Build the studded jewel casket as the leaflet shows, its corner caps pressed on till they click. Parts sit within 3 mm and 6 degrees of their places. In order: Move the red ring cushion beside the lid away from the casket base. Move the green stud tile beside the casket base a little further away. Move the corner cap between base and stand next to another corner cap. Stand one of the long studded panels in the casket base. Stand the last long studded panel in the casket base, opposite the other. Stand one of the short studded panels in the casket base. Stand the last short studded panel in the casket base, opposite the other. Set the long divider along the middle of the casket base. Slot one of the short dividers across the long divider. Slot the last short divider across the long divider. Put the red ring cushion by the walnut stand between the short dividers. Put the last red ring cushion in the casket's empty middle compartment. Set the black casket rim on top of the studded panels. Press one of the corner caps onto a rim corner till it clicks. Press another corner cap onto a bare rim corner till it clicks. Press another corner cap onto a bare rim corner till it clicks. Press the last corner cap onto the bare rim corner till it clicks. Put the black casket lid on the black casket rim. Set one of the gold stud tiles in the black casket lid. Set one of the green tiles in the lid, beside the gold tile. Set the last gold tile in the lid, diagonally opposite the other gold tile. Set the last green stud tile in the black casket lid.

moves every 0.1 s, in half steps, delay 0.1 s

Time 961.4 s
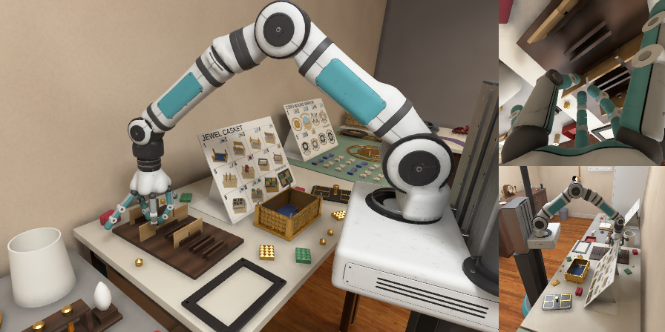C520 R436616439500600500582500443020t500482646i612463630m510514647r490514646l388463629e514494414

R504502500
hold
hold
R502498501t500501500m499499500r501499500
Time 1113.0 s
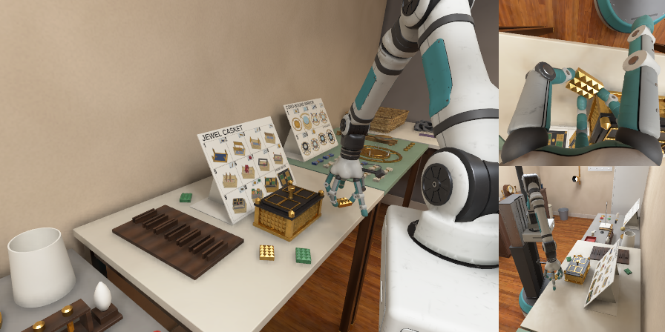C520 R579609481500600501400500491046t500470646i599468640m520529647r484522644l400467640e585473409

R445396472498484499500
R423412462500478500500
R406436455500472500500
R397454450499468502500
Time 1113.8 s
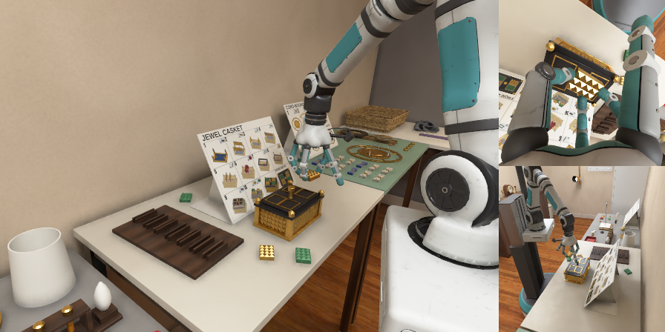C520 R541586463501600500412501453046t500470646i599468640m521529647r485522644l400467640e576464387

R437558470499480502500
R464574483499488502500
R486564492
R497542496
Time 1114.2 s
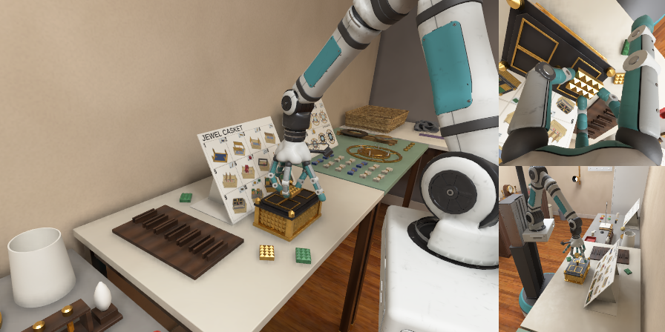C520 R531600458501600500417500444046t500470646i599468640m521529647r485522644l400467640e569468394

R503518499
R503504499m493486494r503500499
hold
hold
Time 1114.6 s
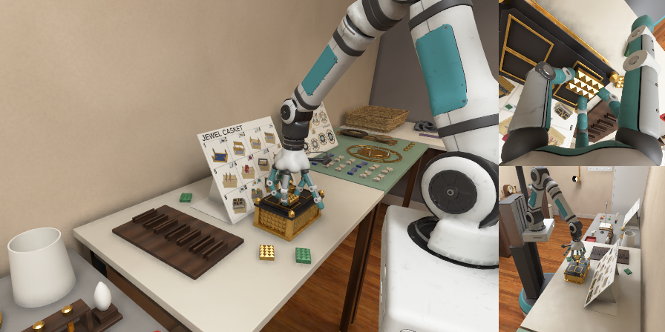C520 R531602458500600500417500445046t500470646i599468640m521529647r485522644l400467640e568469395

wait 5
R503498499
hold
hold
hold
R504502500500502500500
R504508500500504500500m492486494r501500500
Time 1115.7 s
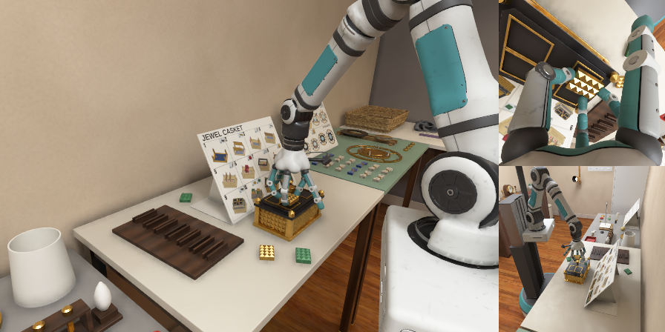C520 R531603458500600500416500445046t500470646i599468640m521529647r485522644l400467640e568469396

R504512500
R503514499
hold
Rm492488495
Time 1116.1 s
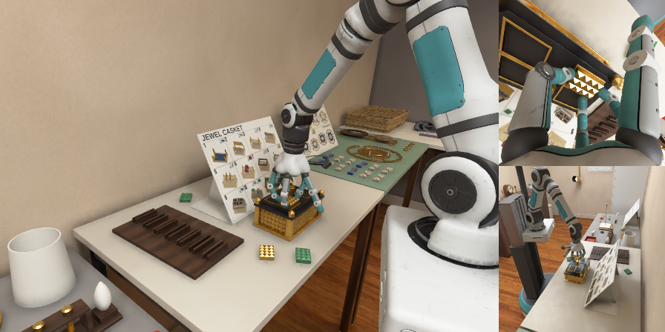C520 R532605458500600499416500446046t500469647i599468640m521528647r485523645l400467640e568470397

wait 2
R500504500t500505498m496494498r501500500
Rt500499500m500499500r501500500
Rm500501500r500501500
R503502499r499501500
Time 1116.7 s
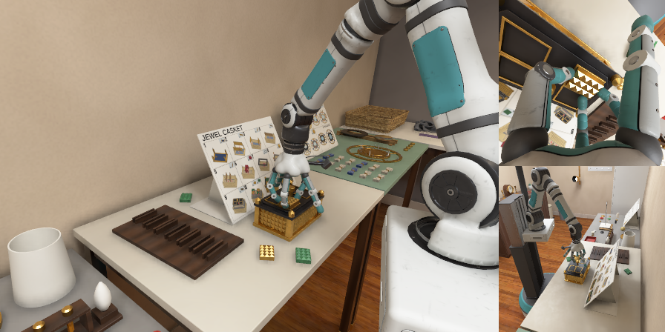C520 R532605458500600499416499446048t500467647i599468640m522528646r485523645l400467640e568470397

Rt500500499m500502501
Rt500499500m501502501r499502500
Rt500496500m503505501r497503500
hold
Rt500498500m503506501
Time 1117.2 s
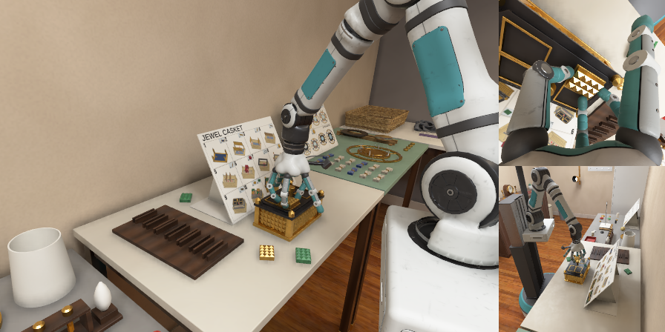C520 R532605459500600499416500446055t500464647i599468640m524532647r483526645l400467640e568470397

Rt500499500i502499498m501501500r498503501l498499498
Rm499499500
Rm498497500r498503501
Rm498497500r498503501
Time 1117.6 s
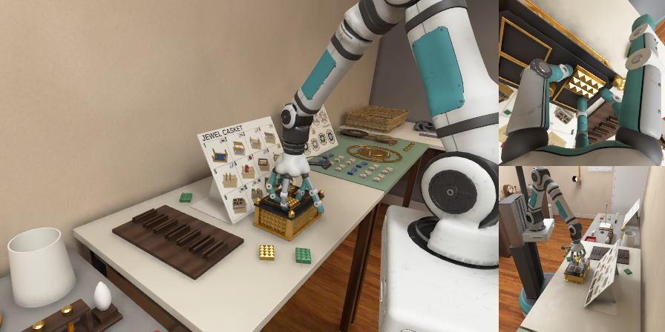C520 R532605458500600500416500446057t500463647i600467639m524533647r482526645l402468641e568470397

Ri501500500r498504501
hold
R501492498r498503502
R501478498
